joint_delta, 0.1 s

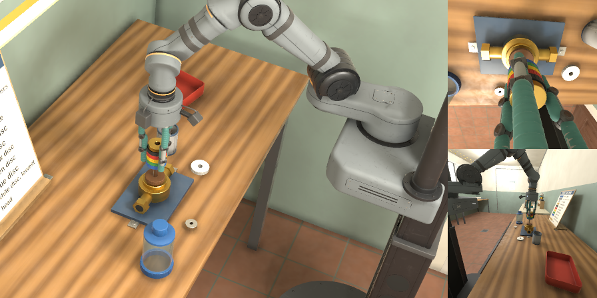R joints -8 -24 41 94 -13 52 -28, 553 241 137, -1 0 -100, 73 -68 -1, 46. Torso joints 825. Camera 17 1475 1394, 21 -71 -67, -92 -38 12

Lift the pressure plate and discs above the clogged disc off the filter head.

R495507461480476570480494
